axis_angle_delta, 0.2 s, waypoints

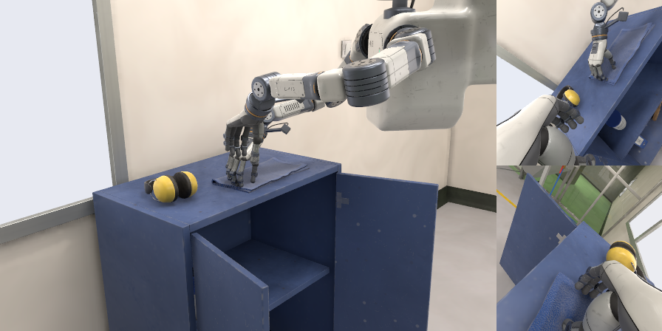R 445 -188 920, 6 7 -100, 65 76 10, 48, tips 17 15 124, 21 79 126, 4 79 126, -13 79 122, -28 80 109. L 444 99 1085, 10 -2 -99, -42 91 -6, 48, tips 14 -15 124, 21 -79 125, 4 -78 125, -13 -79 122, -27 -81 110. Camera 473 1379 1435, -2 -96 -28, -100 3 -3

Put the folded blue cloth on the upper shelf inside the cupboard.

right position: -0.1 -0.1 -0.7; rotation: 0.21 0.59 0.78 0.1; gripper: 4.8; thumb: -0.1 0.0 0.0; index: 0.0 0.0 0.0; middle: 0.0 0.0 0.0; ring: 0.0 0.0 0.0; little: 0.0 0.0 0.0
left position: 0.1 -0.1 -0.1; rotation: 0.36 0.93 0.05 0.1; gripper: 4.9; thumb: 0.0 0.0 0.0; middle: 0.0 -0.1 0.0; little: 0.0 0.0 0.0
